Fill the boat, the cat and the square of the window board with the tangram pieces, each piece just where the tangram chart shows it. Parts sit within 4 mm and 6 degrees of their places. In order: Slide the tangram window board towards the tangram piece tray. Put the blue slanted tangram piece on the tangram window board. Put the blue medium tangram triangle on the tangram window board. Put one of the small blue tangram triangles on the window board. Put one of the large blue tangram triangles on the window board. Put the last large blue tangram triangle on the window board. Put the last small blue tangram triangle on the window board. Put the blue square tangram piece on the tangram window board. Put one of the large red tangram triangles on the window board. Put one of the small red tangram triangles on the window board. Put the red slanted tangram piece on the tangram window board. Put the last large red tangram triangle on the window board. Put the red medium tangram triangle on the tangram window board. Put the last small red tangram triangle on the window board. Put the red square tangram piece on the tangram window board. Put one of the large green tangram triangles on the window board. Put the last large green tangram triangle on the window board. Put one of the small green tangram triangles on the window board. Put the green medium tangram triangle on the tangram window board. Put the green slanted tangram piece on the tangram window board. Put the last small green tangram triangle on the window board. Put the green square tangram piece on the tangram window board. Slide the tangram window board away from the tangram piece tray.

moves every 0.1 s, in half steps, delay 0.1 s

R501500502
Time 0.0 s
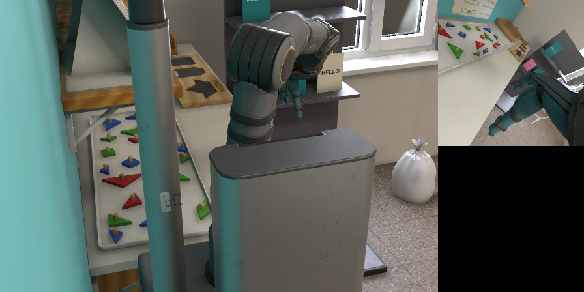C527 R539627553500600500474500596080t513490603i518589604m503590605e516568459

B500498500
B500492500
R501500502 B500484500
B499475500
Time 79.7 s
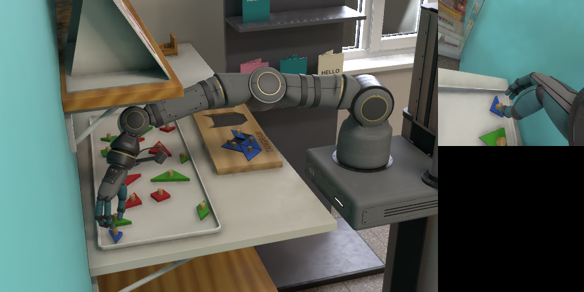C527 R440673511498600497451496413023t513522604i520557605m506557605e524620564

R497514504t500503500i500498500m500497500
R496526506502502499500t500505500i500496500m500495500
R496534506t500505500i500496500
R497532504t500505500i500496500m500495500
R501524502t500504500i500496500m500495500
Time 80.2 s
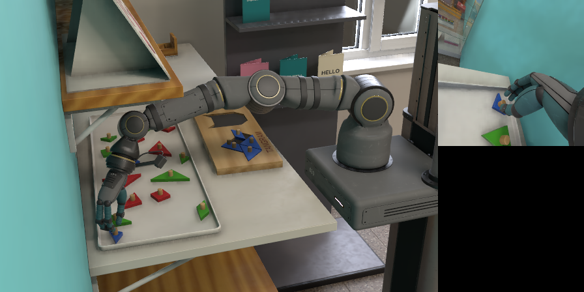C527 R440676511498600497450497413014t513526605i520553605m506553605e524622564

R500514500t500504500i500496500m500495500
R500506500t500505500i500495500m500495500
Rt500505500i500495500m500495500
Rt500502499i500499499m499499499
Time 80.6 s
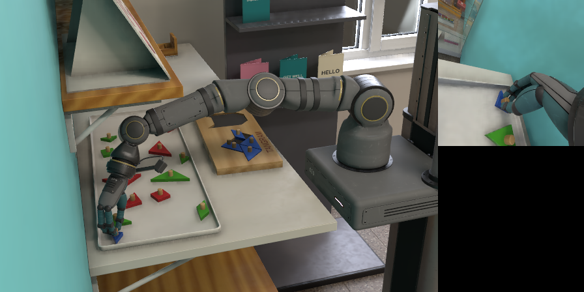C527 R440679511498600497450497413006t513530605i520549606m506547606e524623564

hold
Ri499500499
hold
hold
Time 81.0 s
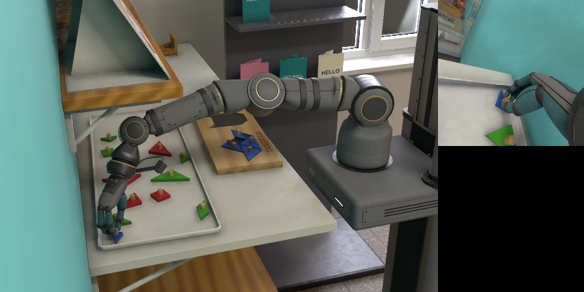C527 R440679511498600497450497413006t513530604i520550605m505548605e524623564

R501484502
R500470504
R503452514
R506444530
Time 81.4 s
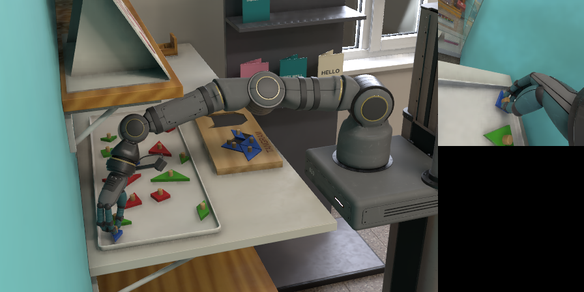C527 R440677511498600497450497413006t513530604i520550605m505548605e524622564

R516444565500502500500
R528452604499504498500
R540466643499508498500
R553478670499508498500
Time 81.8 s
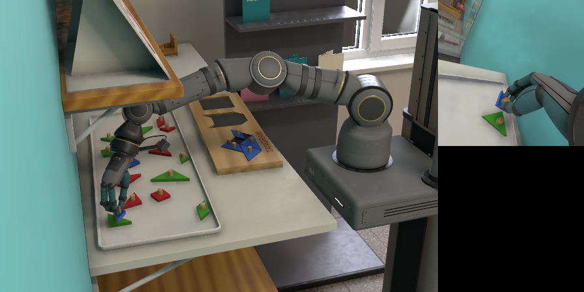C527 R442669521498600497449497414006t513530604i520550605m505548605e525613571

R566488681500510500500
R575494686500510500500
R584498682499510498500
R589500679501508497500
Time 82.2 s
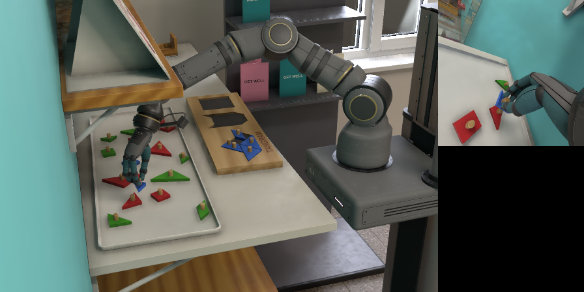C527 R451667548497600497445496417006t513530604i520550605m505548605e535599591

R595500674501508497500
R600500669501508497500
R604500663499510498500
R607500657499510498500e608474563
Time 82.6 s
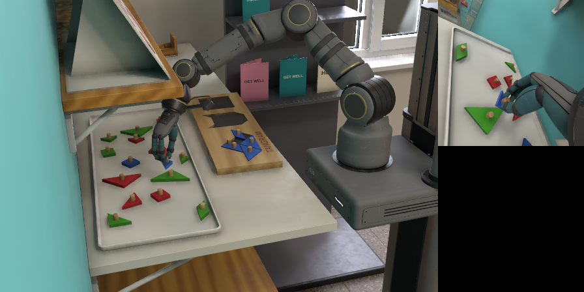C527 R465667575498600498441497420006t513530604i520550605m505548605e549591606

R613500650499510498500
R616500644499510498500
R620500637500508500500
R621500630502508499500
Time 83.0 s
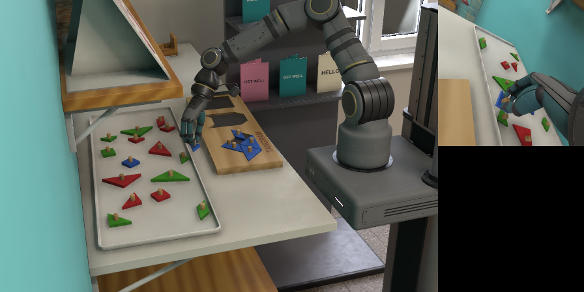C527 R482667598498600497436496423006t513530604i520550605m505548605e566587615

R623500625502508499500
R624502618501510497500
R618508605499510498500
R608512590499508498500
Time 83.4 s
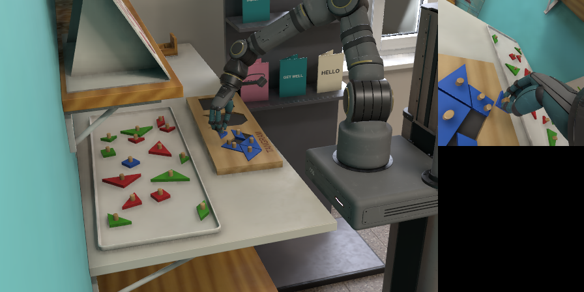C527 R504667619498600498432497427006t513530604i520550605m505548605e584584617

R588514571499506498500
R566514553
R543510533500502500500
R523508520500502500500
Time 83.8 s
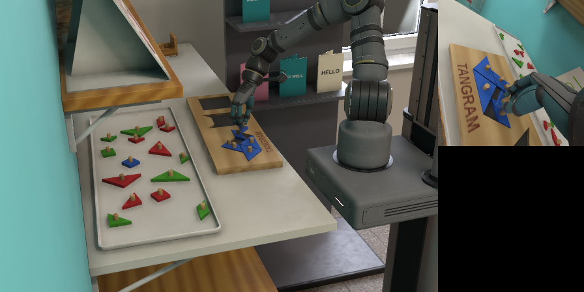C527 R515669628498600498430497429006t513530604i520550605m505548605e591584617

hold
hold
R500500500
hold
hold
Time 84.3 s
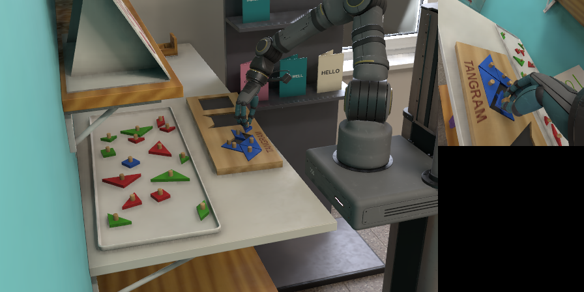C527 R517670630498600498430497429006t513530604i520550605m505548605e592584618

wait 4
R497500499
hold
hold
hold
R498504496500498500500
R498510496500496500500
R498518496
R497524499500496500500
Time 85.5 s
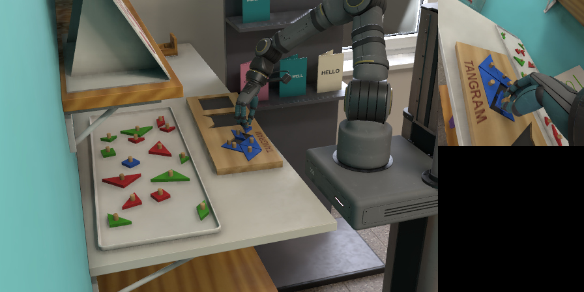C527 R517671629498600498430497428006t513530604i520550605m505548605e592585618

R497524499
R497522499
R497518499
R499514498
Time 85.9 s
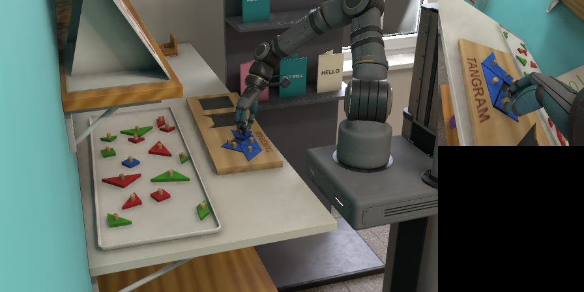C527 R517674629498600497431497427006t513530604i520550605m505548605e591586620

R500510500
R500506500
R500504500
hold
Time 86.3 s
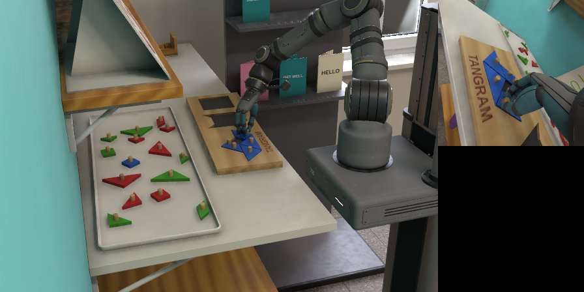C527 R517676629498600497431497427006t513530604i520550605m505548605e591587621

R497502499
hold
hold
hold
R500500500
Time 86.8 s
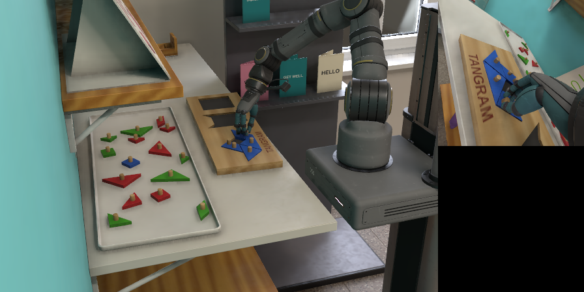C527 R517676629498600498431497427006t513530604i520550605m505548605e591587621

hold
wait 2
Rt500501500
R497502499i500499500
Rt500499500i500501500m500501500
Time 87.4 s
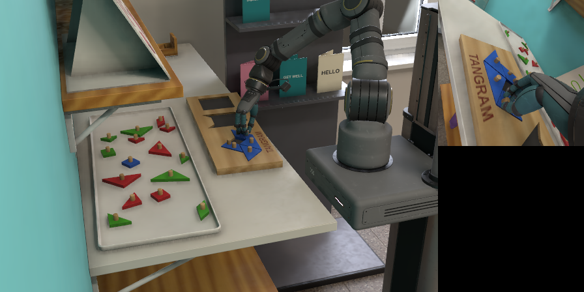C527 R517676629498600498431497427007t513529604i520550605m505548605e591587621

Rt500499500i500502500m500502500
Rt500498500i500503500m500503500
R500496500t500497500i500503500m500503500
R500486500t500494500i500506500m500507500
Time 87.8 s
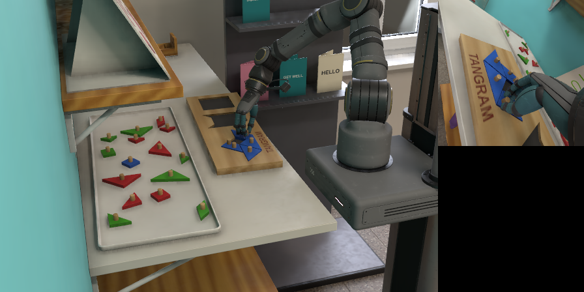C527 R517677629498600498431497427011t512527604i520552605m505550605e591587621

R497474499t500494500i500504500
R488462494500504500500i500503500
R474454488500510500500m500502501
R442454477499522498500
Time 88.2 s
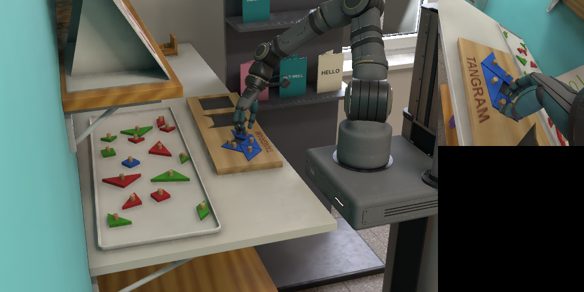C527 R516672629498600498430497428022t512522604i520557605m505556605e591585619

R408460462501534497500
R373472448501548497500
R348484438502556499500
R334492434502562499500
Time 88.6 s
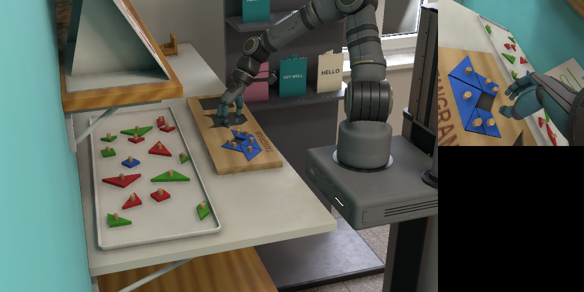C527 R500667623499600498417498445022t512522604i520557605m505557606e583582615

R328496430502566499500
R326498429502566499500
R326498429503568501500
R323500428501566502500
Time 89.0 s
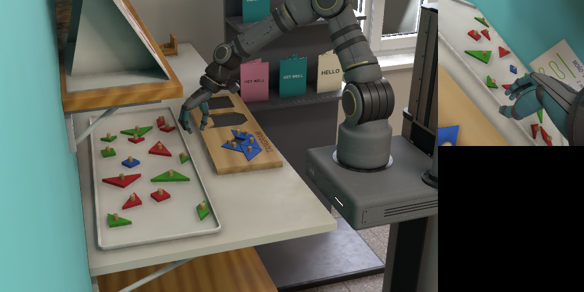C527 R477667614501600499404500471022t512522604i520557605m505557606e570581609

R326504429503566501500
R334512432503562501500
R350518437504556503500
R377522448504546503500
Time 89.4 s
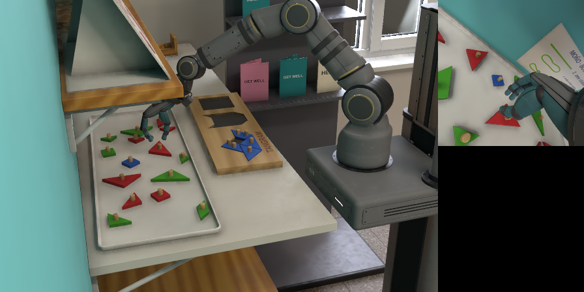C527 R449669602502600498400502509022t512522604i520557605m505557606e544587590

R407524459504536503500
R438520472504524503500
R464516484
hold
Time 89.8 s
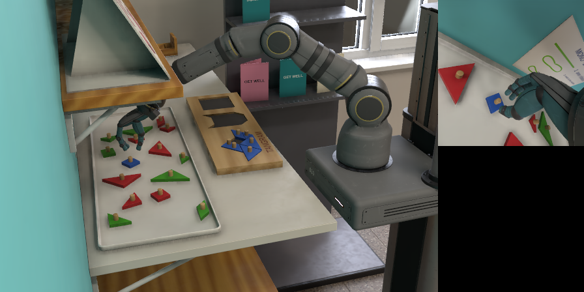C527 R437672597501600499403501524022t512522604i520557605m505557606e535594582

hold
hold
hold
hold
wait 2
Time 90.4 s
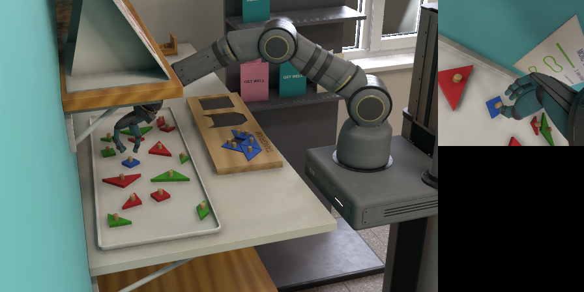C527 R436672597500600500403500525022t512522604i520557605m505557606e534596580

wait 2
R503514501t500506500i500496500m500494500
R504528503
R504536503i500495500m500494500
R501536502t500505500i500495500m500494499
R500526500t500504500i500495500m500494500
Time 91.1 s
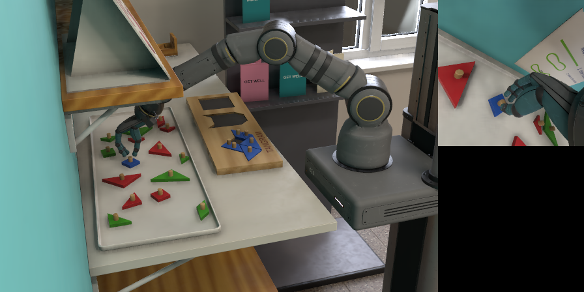C527 R436676597500600500403500525011t512527604i520552605m505551606e533597580

R500516500t500504500i500495500m500495500
Rt500501500i500495500m500495500
Rt501503499i500499499m500500499
hold
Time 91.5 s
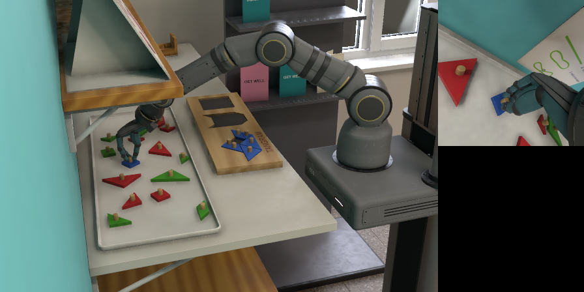C527 R436679597500600500403500525005t512529605i520548606m505545606e532599580

Rt501503499
hold
hold
R500486500
R500470500502502499500
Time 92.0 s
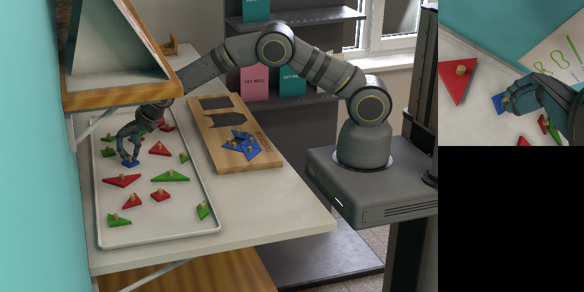C527 R436679597500600500403500525005t513530604i521550605m505547605e532599580

R508452503500506500500
R521444507500514500500
R553446517500528500500
R583452529500546500500
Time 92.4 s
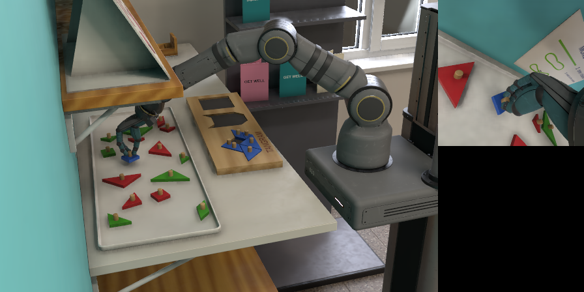C527 R438672597500600500404500529006t513530604i521550605m505547605e535594578

R616466537500562500500
R637476545500576500500
R651486549500584500500
R656492551500588500500
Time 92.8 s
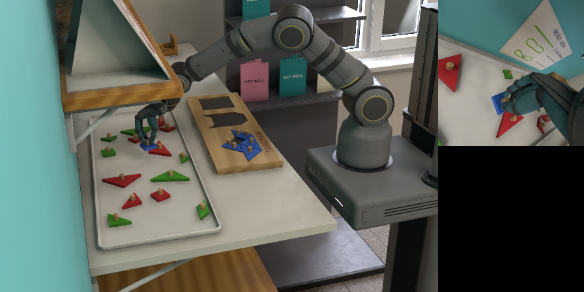C527 R455668603500600500418500557006t513530604i521550605m505547605e545583567

R658496555499588498500
R658498555501588497500
R659500554501588497500
R656504551501588497500
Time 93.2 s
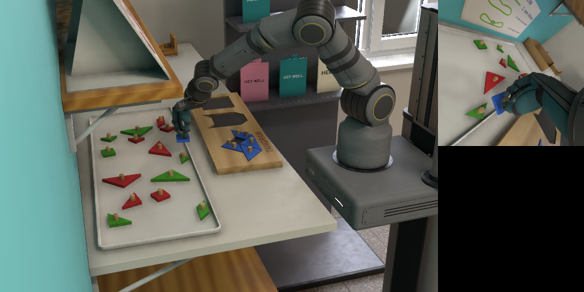C527 R475667610500600499446501584006t513530604i521550605m505547605e552580559

R648508548502584499500
R635510544502576499500
R610512535502562499500
R585514528501548497500
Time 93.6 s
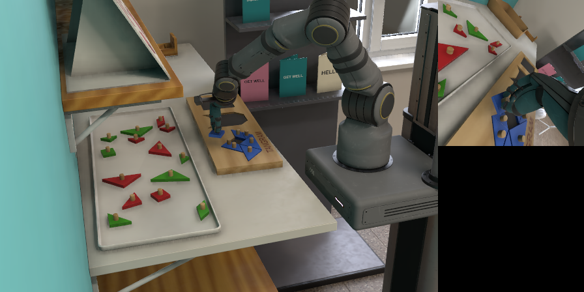C527 R501668618499600499492500600006t513530604i521550605m505547605e558579552

R555512518501532497500
R532508511
Re499498503
hold
